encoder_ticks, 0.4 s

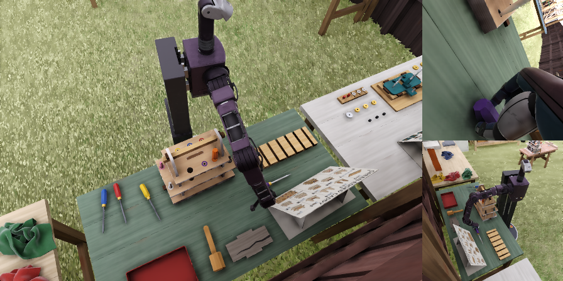R joints 17 86 -86 67 -8 59 -5, 205 -477 17, 36 7 -93, -20 98 0, 12, tips 13 21 104, 13 55 105, 6 37 57, -9 34 52, -18 33 46. Torso joints 767. Base. Camera -158 -855 1300, 13 48 -87, 97 -25 1
2241,3027,1071,2815,1963,2722,1989,12,13,21,104,13,55,105,6,37,57,-9,34,52,-18,33,46,767,0,0,2048

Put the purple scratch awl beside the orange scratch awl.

2262,3126,1101,2928,1933,2715,2041,0,14,29,103,14,47,103,6,37,55,-9,35,49,-18,34,44,767,0,0,2048
